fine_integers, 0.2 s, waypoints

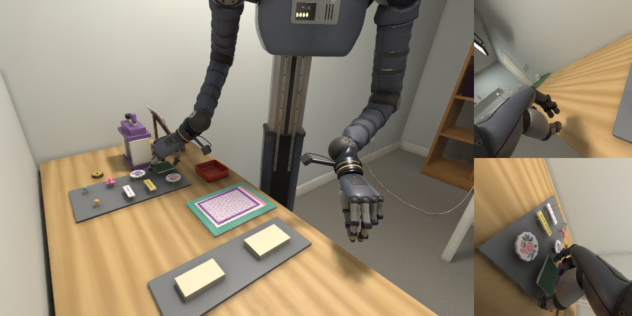R 68 -455 32, -39 -32 -86, 60 -80 3, 52, tips 15 1 124, 15 93 125, 6 43 75, -10 40 66, -21 39 59. L 444 71 74, 48 1 -88, -88 4 -48, 13, tips 15 -33 125, 24 -60 126, 6 -60 125, -10 -41 66, -21 -39 60. Base. Camera 883 -200 477, -89 1 -45, 0 100 2
6767,-45482,3206,27186,8862,-7192,5207,1536,103,12391,1524,9295,12506,612,4325,7465,-999,3998,6637,-2148,3902,5933,44383,7143,7398,-19009,19686,-4729,1270,1484,-3266,12480,2387,-6033,12560,604,-6040,12527,-997,-4060,6646,-2141,-3948,5973,0,0,0

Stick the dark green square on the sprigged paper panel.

6766,-45479,3106,27276,8949,-7063,4148,1538,862,12392,1525,8585,12508,614,4327,7475,-1019,4005,6600,-2101,3892,5999,44335,7235,7406,-18891,19781,-4655,1291,1473,-3198,12469,2387,-6019,12465,603,-6055,12535,-999,-4060,6649,-2120,-3949,5985,-4,0,8
